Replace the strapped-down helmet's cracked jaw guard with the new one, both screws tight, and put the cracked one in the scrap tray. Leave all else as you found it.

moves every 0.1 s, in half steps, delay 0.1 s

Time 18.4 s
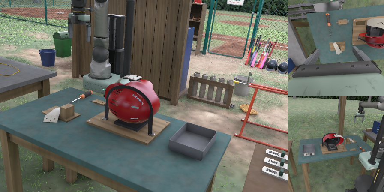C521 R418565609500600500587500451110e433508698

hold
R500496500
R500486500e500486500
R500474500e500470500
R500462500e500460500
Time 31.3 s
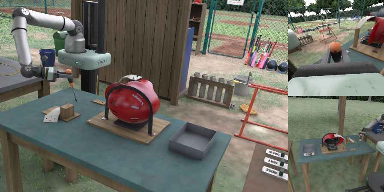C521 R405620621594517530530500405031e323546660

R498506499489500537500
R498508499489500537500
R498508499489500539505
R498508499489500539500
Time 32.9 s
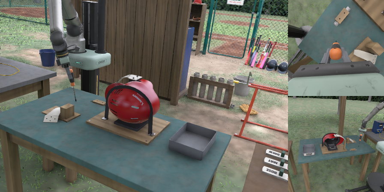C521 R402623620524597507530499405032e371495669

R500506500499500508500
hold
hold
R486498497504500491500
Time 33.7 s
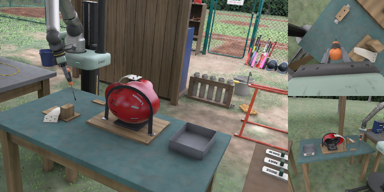C521 R398622619527596509531500405031e369496670

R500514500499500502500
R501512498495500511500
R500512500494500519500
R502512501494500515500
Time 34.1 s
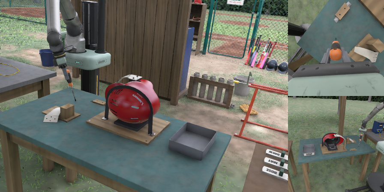C521 R398624619523597508531500405032e370496668

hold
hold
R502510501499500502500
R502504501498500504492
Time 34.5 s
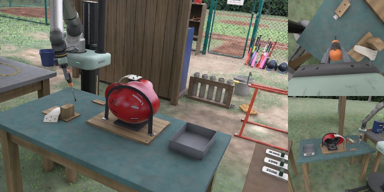C521 R398624619519598506531500405032e374495669

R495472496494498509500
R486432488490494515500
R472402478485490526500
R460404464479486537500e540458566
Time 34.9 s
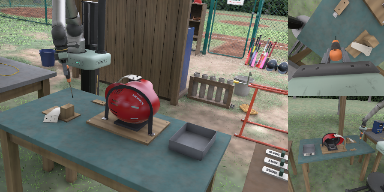C521 R396614617510599501534497406031e377491675

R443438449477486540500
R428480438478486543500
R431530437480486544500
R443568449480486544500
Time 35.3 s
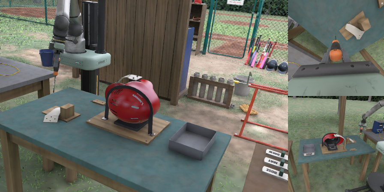C521 R382604605480597484545494411031e385486682

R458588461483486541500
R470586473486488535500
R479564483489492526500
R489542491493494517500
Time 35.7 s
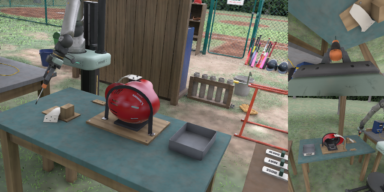C521 R374621598457585471554499416031e403497670

R494530498496498509500
R500528504
R517532516499500502500
R536540528498500504500
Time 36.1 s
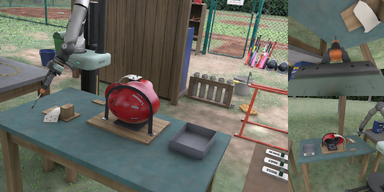C521 R373627597452581468555500417032e415505666

R547548532498500506500
R547552532498500506500
R546556531498500506500
R540560529497500503500e575564513
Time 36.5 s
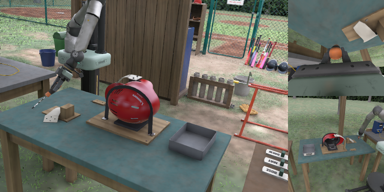C521 R383638604449579466556500417032e432514668

R531562524497500503500
R525562519498500504500
R519556512498500506500
R512548507497500503500
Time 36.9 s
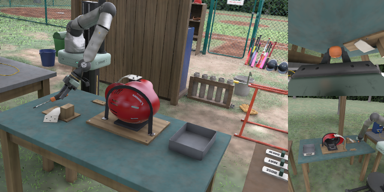C521 R390651609446576464556500417032e448529671

R509536506
R505526504500500500514
R502514501500500500500
hold
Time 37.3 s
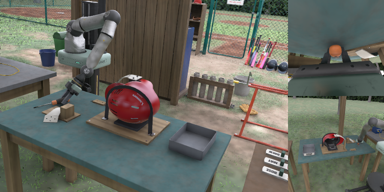C521 R391658610444574463555500417032e455540673

R502500501
hold
hold
R500500500
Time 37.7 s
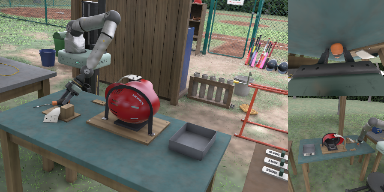C521 R391659610444574463556500417046e455541673

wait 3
R506500502500502500500
R512500503
R512500503500504500500
R509500504
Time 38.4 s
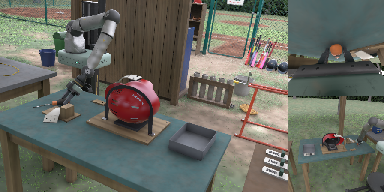C521 R393659610444574463555500416046e454540672

R506500502
hold
hold
R500502500500500500460
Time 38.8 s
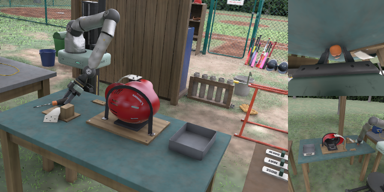C521 R394659610444574464554500416046e454539672

R500502500500500500460
R500500500500500500467
hold
hold
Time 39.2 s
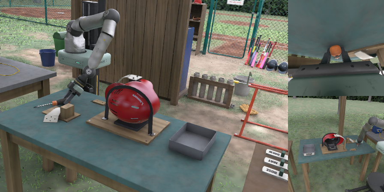C521 R394659611444574464554500416032e454539672

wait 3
R504484502505500493500
R507466503510500485500
R507442505518502473500
R509422506524502462500
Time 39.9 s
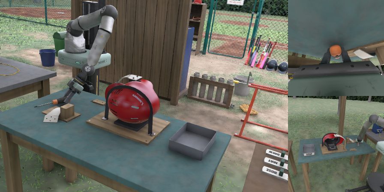C521 R395655611448579467554500416032e448531670

R506414502525500459500e298364476
R502416501525500460500e316400496
R503424499525500460500e332432505
R499430497525500460500e351456511
